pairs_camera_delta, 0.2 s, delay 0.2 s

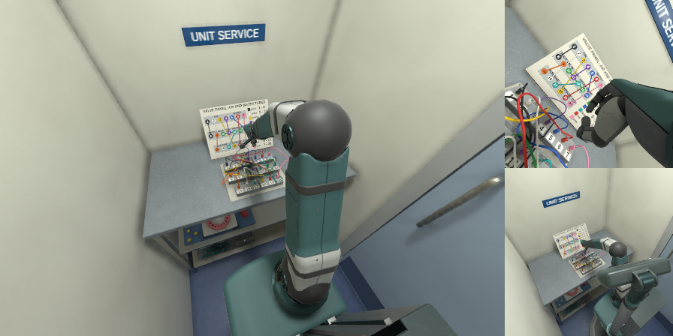R -5 -135 836, 9 44 90, -39 -81 43, 4, tips 17 30 106, 19 56 108, 6 43 74. Base. Head -19 47. Camera 740, 0 -68 -73

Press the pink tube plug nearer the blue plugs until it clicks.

position x=+69 y=-40 z=+39 rotation rx=-5.6 ry=+1.6 rz=+39.7 grip=-4 thumb thumb_x=+0 thumb_y=+7 thumb_z=-2 index index_x=+1 index_y=-7 index_z=-2 middle middle_x=+0 middle_y=+0 middle_z=-1 | base forward=+0 left=+0 turn_left=+0.0
